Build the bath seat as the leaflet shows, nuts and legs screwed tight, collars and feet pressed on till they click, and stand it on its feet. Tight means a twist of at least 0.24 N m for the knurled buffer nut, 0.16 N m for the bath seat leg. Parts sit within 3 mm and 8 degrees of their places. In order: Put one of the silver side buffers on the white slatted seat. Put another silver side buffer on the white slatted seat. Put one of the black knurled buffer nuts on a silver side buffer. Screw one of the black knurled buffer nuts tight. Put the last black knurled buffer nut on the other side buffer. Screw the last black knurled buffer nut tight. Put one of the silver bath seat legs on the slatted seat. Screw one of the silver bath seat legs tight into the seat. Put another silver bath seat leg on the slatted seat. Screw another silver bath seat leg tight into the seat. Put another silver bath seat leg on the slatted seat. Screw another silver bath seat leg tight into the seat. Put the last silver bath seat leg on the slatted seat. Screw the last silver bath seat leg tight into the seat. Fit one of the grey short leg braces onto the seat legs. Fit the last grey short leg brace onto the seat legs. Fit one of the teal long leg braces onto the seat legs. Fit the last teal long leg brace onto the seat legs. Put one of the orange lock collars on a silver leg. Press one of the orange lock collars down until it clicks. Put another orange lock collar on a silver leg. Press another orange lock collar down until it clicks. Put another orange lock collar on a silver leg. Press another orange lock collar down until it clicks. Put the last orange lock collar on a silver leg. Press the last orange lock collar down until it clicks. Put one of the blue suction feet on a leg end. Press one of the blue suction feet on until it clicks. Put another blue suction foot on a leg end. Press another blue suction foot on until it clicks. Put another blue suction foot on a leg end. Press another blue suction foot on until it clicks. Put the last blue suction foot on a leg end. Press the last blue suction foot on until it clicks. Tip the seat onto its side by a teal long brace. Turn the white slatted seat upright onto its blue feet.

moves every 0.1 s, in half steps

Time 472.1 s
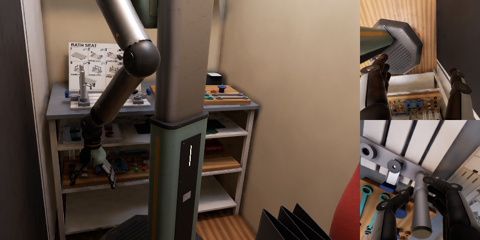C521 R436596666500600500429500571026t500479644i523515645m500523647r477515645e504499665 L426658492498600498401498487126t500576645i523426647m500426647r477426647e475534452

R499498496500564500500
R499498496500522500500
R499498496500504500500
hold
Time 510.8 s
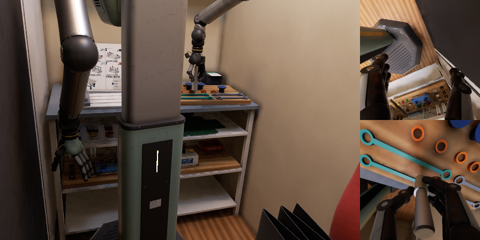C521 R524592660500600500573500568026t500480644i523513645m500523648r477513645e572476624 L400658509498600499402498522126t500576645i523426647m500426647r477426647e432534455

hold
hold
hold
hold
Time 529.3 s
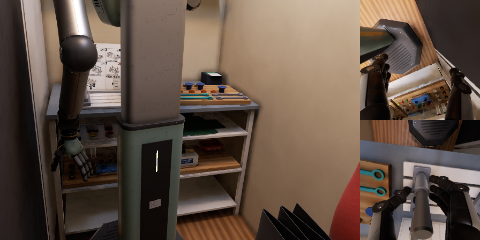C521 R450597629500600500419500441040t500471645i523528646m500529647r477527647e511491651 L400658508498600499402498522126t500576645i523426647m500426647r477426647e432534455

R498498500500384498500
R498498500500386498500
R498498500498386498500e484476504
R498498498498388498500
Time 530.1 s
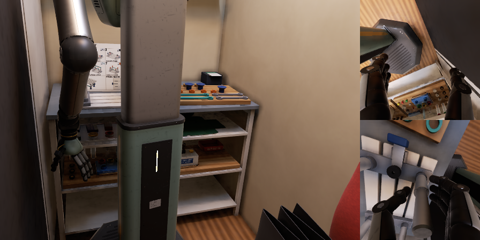C521 R449597629500600500572500431040t500471645i523528646m500529647r477527647e504481652 L400658509498600499402498522126t500576645i523426647m500426647r477426647e432534454

R499498496500386498500e494494501
R499498496500388498500
R499500496500388500500e500500500
R501498496500384500500
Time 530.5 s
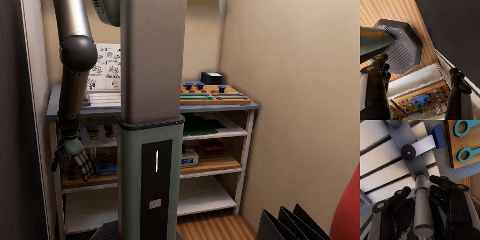C521 R449597628500600500599500510040t500471645i523528646m500529647r477527647e502479652 L400658508498600499402498522126t500576645i523426647m500426647r477426647e432534455

R503498493500386498500e500502500
R501498496500388498500e502506500
R503500495498386498500
R504498497498386500500e506502499
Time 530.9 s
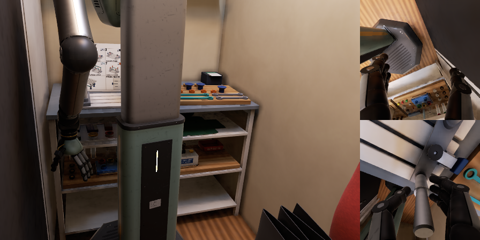C521 R449596627500600500556500583040t500471645i523528646m500529647r477527647e502479653 L400658508498600499402498522126t500576645i523426647m500426647r477426647e432534454

R504498497500386500500
R504500497500396500500
R500498498500434500500
R500498498500476500500
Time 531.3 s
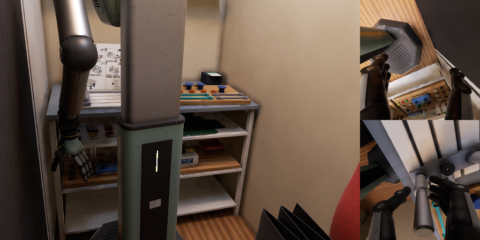C521 R450596627500600500499500600040t500471645i523528646m500529647r477527647e501477653 L400658508498600499402498522126t500576645i523426647m500426647r477426647e432534455

hold
hold
Rt500501500i500499500m500498500r500498500
Rt500505500i500496500m500495500r500495500
Rt500508500i500492500m500492500r500492500
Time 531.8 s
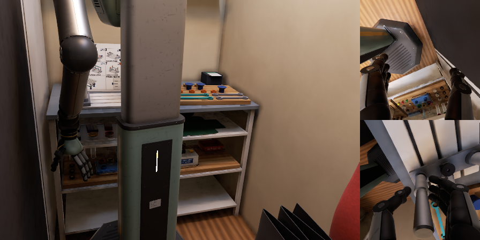C521 R450596627500600500498500600036t500473645i523526646m500526647r477525647e501477653 L400658508498600499402498522126t500576645i523426647m500426647r477426647e432534455

Rt500511500i500489500m500489500r500489500
Rt500505500i500496500m500499500r500501500
Rt500500499i500502500m500499499r500501500
Rt500502498i500503499m500497498r500501499
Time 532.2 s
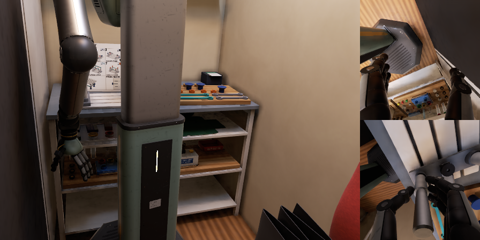C521 R450596627500600500498500600029t500478644i523521646m500525647r477522647e501477653 L400658508498600499402498522126t500576645i523426647m500426647r477426647e432534455

R502500498t500506497i500500499m500494498r500497499
R502500498500508500500
R500498498500548500500t500507498i500496499m500492498r500495499
R500498498500592500500
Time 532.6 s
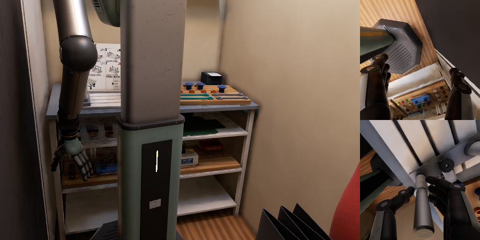C521 R449597627500600500523500597027t500480643i523520645m500525647r477518646e502478653 L400658508498600499402498522126t500576645i523426647m500426647r477426647e432534455

R500498500502610500500i500497500
R500498500502614500500t500506498m500491498
R500498500500614502500t500507498r500499500e516520498
R500498500500616502500i500499500r500499500
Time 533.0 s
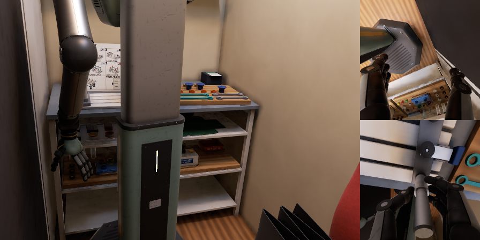C521 R449597628500600500589500546026t500480643i523518645m500524647r477516645e505484652 L400658508498600499402498522126t500576645i523426647m500426647r477426647e432534454

R500498500500614500500m500491498
R500500500502616500500i500499500m500491498r500499500
R502500502502614502500
R504498499500612502500i500499500m500490498e514516496
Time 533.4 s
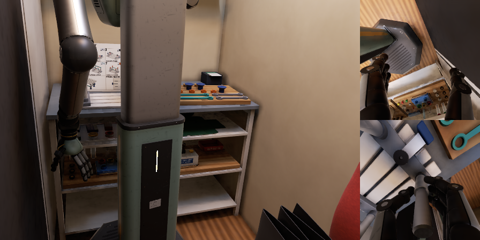C521 R449597629500600500592500461026t500480644i523517645m500524647r477515645e509489651 L400658508498600499402498522126t500576645i523426647m500426647r477426647e432534454

R504498499500614500500t500508498
R504500499502614500500
R504500499502612502500
R504500499500616502500
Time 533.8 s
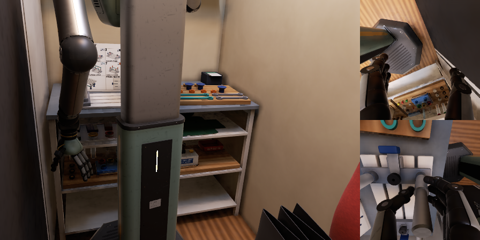C521 R449597629500600500530500405026t500480644i523516645m500524647r477515645e512493650 L400658508498600499402498522126t500576645i523426647m500426647r477426647e432534454

R504500497500616500500e510514497
R506500497502614500500
R504500497502614500500
R503500495500612502500e504500499
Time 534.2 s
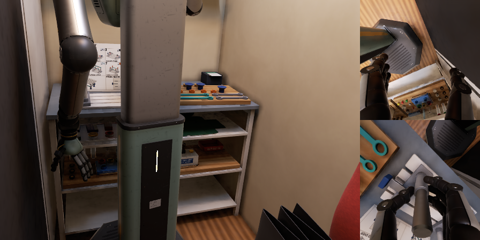C521 R450597629500600500446500416026t500480644i523516645m500524647r477515645e514497649 L400658508498600499402498522126t500576645i523426647m500426647r477426647e432534454

R503500495500616502500
R503500495500614500500e502506498
R503500495502614500500e496494503
R501500494502616500500i500499500m500489498r500499500e496494503
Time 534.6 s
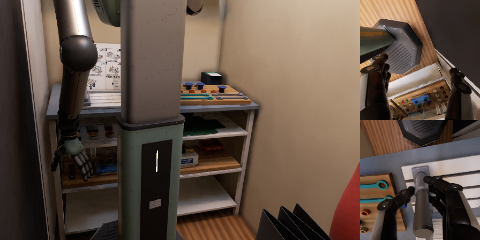C521 R450597628500600500401500485026t500481644i523516645m500525647r477515645e514496649 L400658508498600499402498522126t500576645i523426647m500426647r477426647e432534455

R501500494502614502500
R501498496500616502500e498502498
R499498496500616500500i500499500m500487497r500499500e494494503
R497500496500606500500
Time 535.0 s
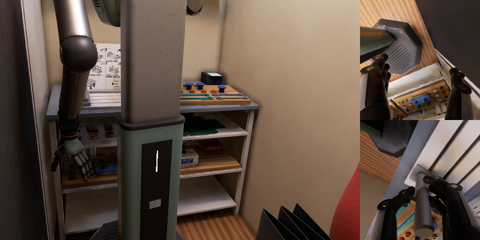C521 R450597628500600500425500566026t500481644i523515645m500525648r477514645e514496649 L400658508498600499402498522126t500576645i523426647m500426647r477426647e432534455

R500500498502568500500
R502498498500524500500
R502500498500504500500
hold
Rt500506498m500490498
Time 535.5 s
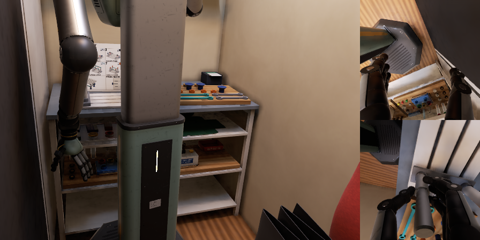C521 R450597627500600500439500579026t500481644i523515645m500525648r477513645e514498649 L400658508498600499402498522126t500576645i523426647m500426647r477426647e432534455

Rt500502499m500497499
Rt500499500m500501500
Ri500501500r500501500
Rt500499500i500502500r500502500
Rt500499500m500501500
Rt500496500i500504500m500503500r500504500
Rt500492501i500509501m500506500r500510501
Rt500492500i500510501m500505499r500511501
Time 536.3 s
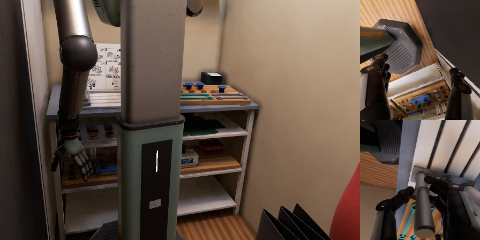C521 R450597627500600500439500579034t500477644i523519645m500529648r477517645e514498649 L400658508498600499402498522126t500576645i523426647m500426647r477426647e432534455

Rm500502499r500510501
Rt500496500i500505501m500499499
Rm500497500
R500498500500492500500m500497500
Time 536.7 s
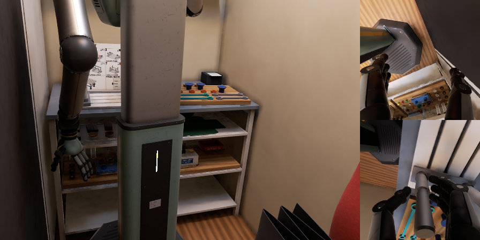C521 R450597627500600500439500579041t500472644i523527646m500531647r477527646e514498649 L400658508498600499402498522126t500576645i523426647m500426647r477426647e432534455

R502498500500452500500i500501500
R502498500500410500500e495480507
R502498500500390500500m500499500
R502498502500388498500
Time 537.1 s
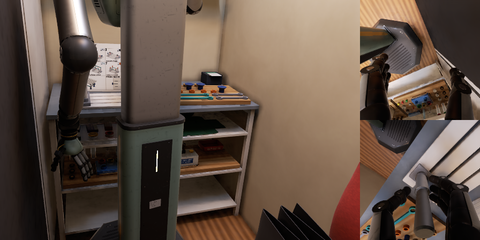C521 R451597628500600500406500534040t500471644i523528647m500529647r477527646e513495650 L400658508498600499402498522126t500576645i523426647m500426647r477426647e432534455

R502498502500388498500e491480505
R500498502498386500500
R498498502498388500500
R500498502500388498500e487478506
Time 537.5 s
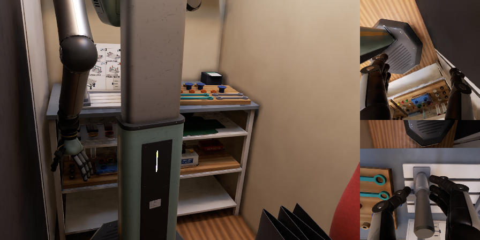C521 R451597629500600500413500451039t500471644i523528647m500528647r477527646e512491651 L400658508498600499402498522126t500576645i523426647m500426647r477426647e432534455

R498498502500386500500
R496498503500386500500e483476505
R496500501500386498500
R496498499500386498500
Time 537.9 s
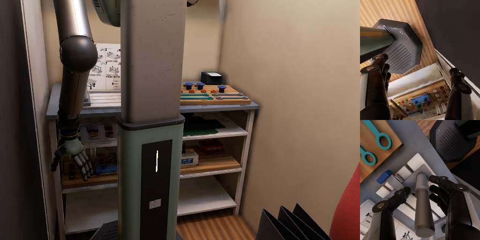C521 R450597629500600500480500402039t500471644i523528647m500528647r477527646e508486652 L400658508498600499402498522126t500576645i523426647m500426647r477426647e432534455

R496498499500386500500e480476503
R495498497500388500500
R495498497500386500500
R497498494500394498500
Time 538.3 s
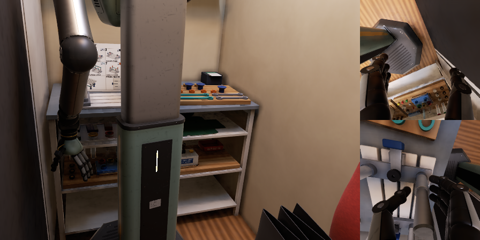C521 R449597629500600500562500421039t500471644i523528647m500528647r477527646e504481652 L400658508498600499402498522126t500576645i523426647m500426647r477426647e432534455

R497498496500434500500
R500498498500476500500
R502498500
hold
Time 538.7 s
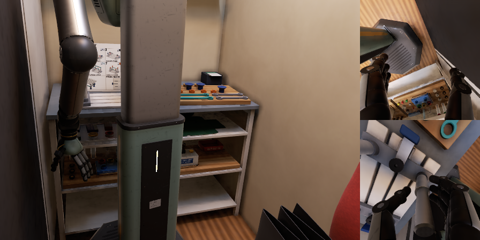C521 R449597629500600500582500442039t500471644i523528647m500528647r477527646e502480652 L400658508498600499402498522126t500576645i523426647m500426647r477426647e432534455

Rt500501501i500498500m500498500r500499501
Rt500504501i500495500m500494500r500496501
Rr500496500
Rt500505500i500495500m500499500r500494500
Rt500506499i500495500r500494499
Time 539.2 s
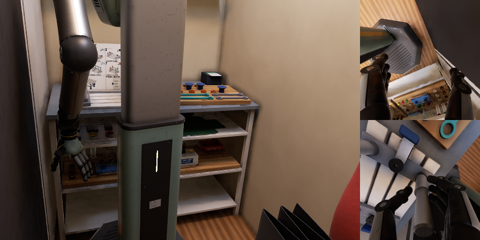C521 R449597629500600500582500442034t500475645i523523646m500526647r477523647e502480652 L400658508498600499402498522126t500576645i523426647m500426647r477426647e432534455

Rt500506500i500495500r500495500
Rt500505500i500495500r500495500
Rt500505500i500495500r500495500
Rt500505500i500495500r500495500
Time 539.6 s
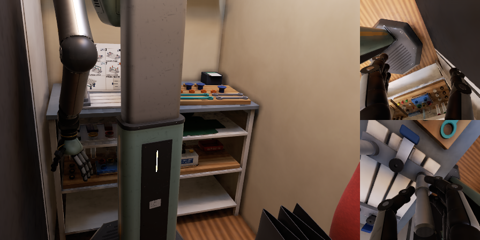C521 R449597629500600500581500442029t500481645i523517647m500527647r477517647e502480652 L400658508498600499402498522126t500576645i523426647m500426647r477426647e432534455

Rt500505500i500495500r500495500
Rt500500499i500495500r500495500
Rt500499499i500495500r500495500
Ri500495500r500495500
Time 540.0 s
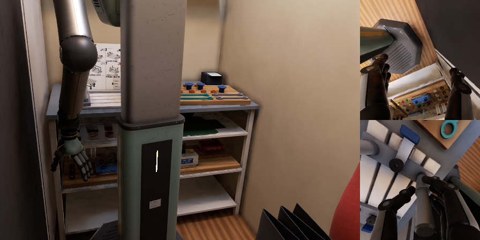C521 R449597629500600500581500442029t500481645i523511647m500528647r477511647e502480652 L400658508498600499402498522126t500576645i523426647m500426647r477426647e432534455

Ri500495500r500495500
Ri500495500r500495500
Ri500495500r500495500
Rt500505499i500498499m500496499r500498499
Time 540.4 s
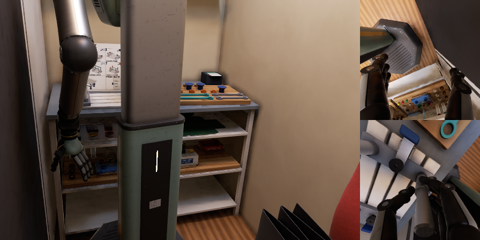C521 R449597629500600500581500442029t500480645i523506647m500527647r477506647e502480652 L400658508498600499402498522126t500576645i523426647m500426647r477426647e432534455

Rt500516494i500494496m500490497r500494496
Rt500525489i500490494m500485496r500489494
Rt500525487i500489494m500483495r500489494
R504498497500506500500t500524487m500481494r500492497
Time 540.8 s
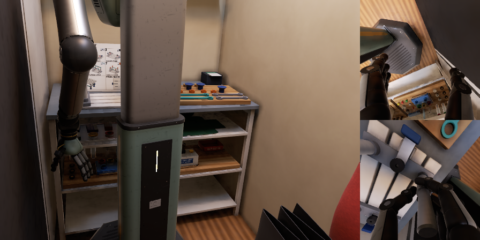C521 R448597629500600500581500442025t500486643i523497641m500529647r477497641e502480652 L400658509498600499402498522126t500576645i523426647m500426647r477426647e432534455

R504498497500540500500t500523488i500495498m500477493r500498500e506502501
R506498499500574500500i500498500m500475493r500502503
R506498501500590502500r500503502
R506498501502594502500i500499500m500474492r500502501
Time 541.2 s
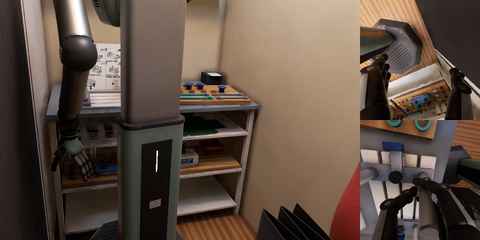C521 R449597630500600499539499408024t500487643i523494641m500529647r477497643e505482652 L400658508498600499402498522126t500576645i523426647m500426647r477426647e432534454

R506496499502594502500r500499500e516516498
R504496499502590502500
R502498500502566502500
R502498500502544500500
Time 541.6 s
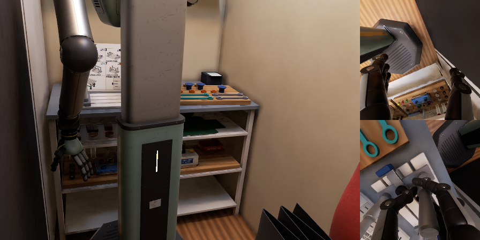C521 R450597630500600500482500402024t500488643i523494640m500530647r477497643e509486652 L400658508498600499402498522126t500576645i523426647m500426647r477426647e432534454

R500496500502534500500
R500496498502532500500i500498500m500472492
R500496498502530502500
R500496498502530502500e502500500
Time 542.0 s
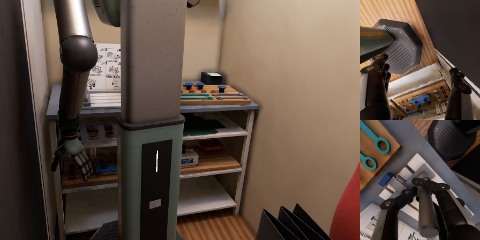C521 R451597630500600500459500409024t500488643i523493641m500530647r477497643e510488651 L400658508498600499402498522126t500576645i523426647m500426647r477426647e432534454

R500498498502530500500
R500498498502532500500i500498498m500472491r500501500
R502496500502532500500
R502496500502532500500
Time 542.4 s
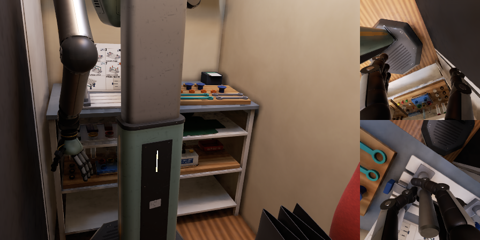C521 R451597630500600500439500421024t500488643i523491639m500530647r477497643e511488651 L400658508498600499402498522126t500576645i523426647m500426647r477426647e432534454

R502498498502532500500i500500501m500471491
R502496498502530500500
R500496498502522500500
R500498498502516500500
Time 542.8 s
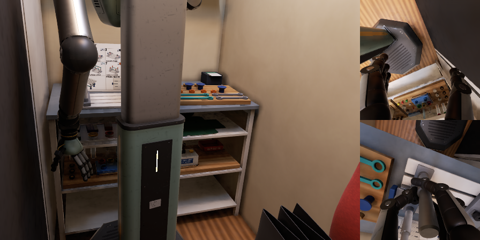C521 R452597629500600500425500434024t500488643i523492640m500530647r477498643e512490651 L400658508498600499402498522126t500576645i523426647m500426647r477426647e432534454

R500496498500512500500i500500499r500500501
R500496498500510500500
R500500498502496500500
hold
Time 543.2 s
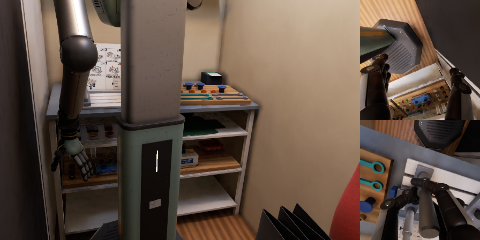C521 R452597629499600500424499435024t500488643i523491639m500530647r477498644e513490651 L400658508498600499402498522126t500576645i523426647m500426647r477426647e432534454

R500498498
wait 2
Rt500514494i500504503m500474493r500504502
Rt500500503i500527512m500490501r500521507
Rt500470509i500568511m500512504r500570505
Rt500449505i500599492m500534502r500593489
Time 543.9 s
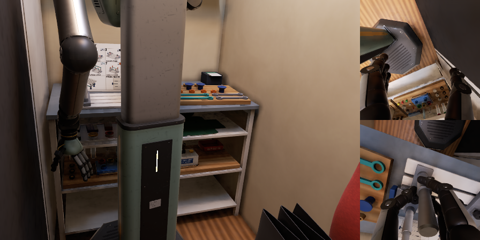C521 R451597629499600500424499435029t500483646i523514650m500530649r477518652e513490651 L400658508498600499402498522126t500576645i523426647m500426647r477426647e432534454

Rt500450502i500580485m500538499
Rt500461496m500531496
Rt500474494i500518489m500519496r500516490
Rt500484495i500513490r500512491
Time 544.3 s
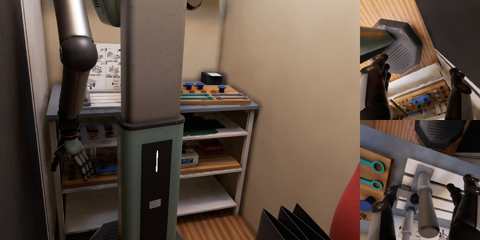C521 R452597630500600500424500435117t500434649i523593637m500569648r477593637e513490651 L400658509498600499402498522126t500576645i523426647m500426647r477426647e432534454

Rr500509492
R500486498t500499498i500507494m500496500
R500462498t500505499m500491500
R500432498t500509499m500489500
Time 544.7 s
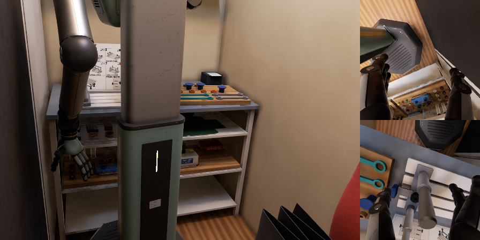C521 R451593629500600500424500435123t500428646i523602629m500569647r477599632e513488651 L400658508498600499402498522126t500576645i523426647m500426647r477426647e432534454

R500404498t500510499m500490499e501434508
R509392507500498498500t500509499m500490499e509406509
R528394524500492498500t500508499m500490499e530396499
R554424546500486498500t500507500m500489500e563418490
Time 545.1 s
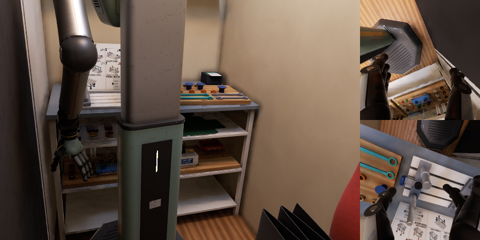C521 R454572632500600501426501433099t500439645i523602629m500556647r477598633e517470652 L400658508498600499402498522126t500576645i523426647m500426647r477426647e432534454

R583470568498478498500t500506500m500489500
R604508573498474498500t500507500m500488497
R616522567498472500500t500508499m500488492
R620524556498472500500t500509500m500488488
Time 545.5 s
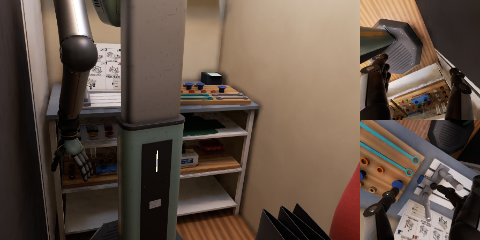C521 R475571647500600499440499420078t500446645i523603629m500542644r477598633e540467646 L400658509498600499402498522126t500576645i523426647m500426647r477426647e432534455

R623524550498470500500t500509499m500490487
R620522542498470500500t500509496m500490491
R624522542498470500500t500509493m500490495
R621522538498472500500t500509490m500490498
